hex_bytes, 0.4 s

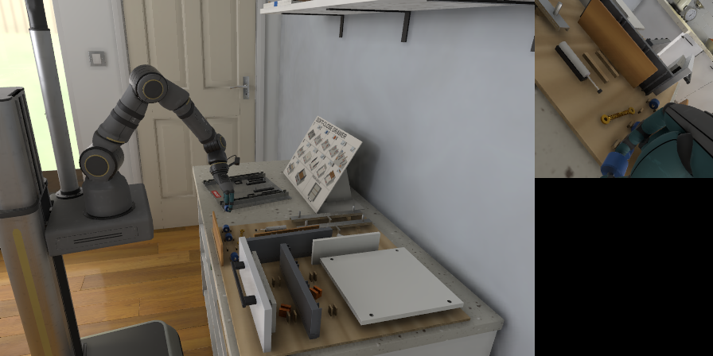R -121 562 1136, 1 100 0, 36 -1 -93, 13, tips 13 22 104, 13 57 105, 5 38 52. Base. Camera 627, 1 37 93, 100 -2 0

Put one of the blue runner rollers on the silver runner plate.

8FC3E783B7EF7F8766FFF800800800800800800800800800800800800
